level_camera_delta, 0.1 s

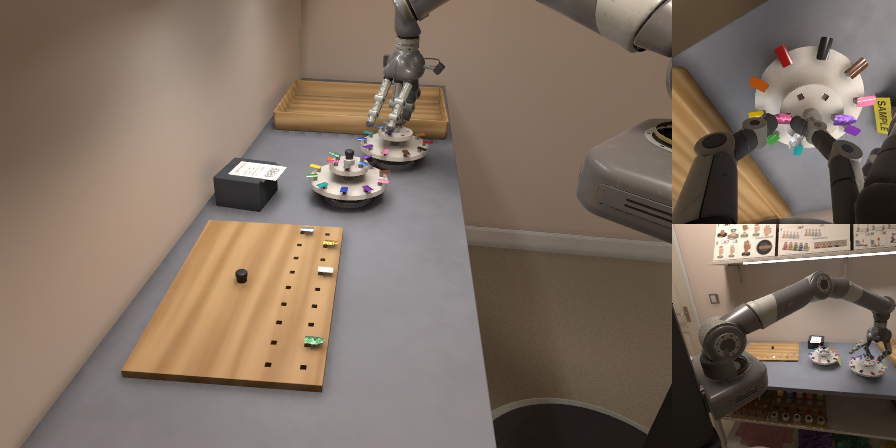R 191 456 1386, 3 100 3, -57 4 -82, 15, tips 0 -20 176, 30 124 157, 0 18 178, -30 123 158. Base. Camera 580, 1 50 87, 100 -2 0

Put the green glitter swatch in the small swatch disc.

R499495499500500500501t500499500i500501499m500500500r500502499 B500500500
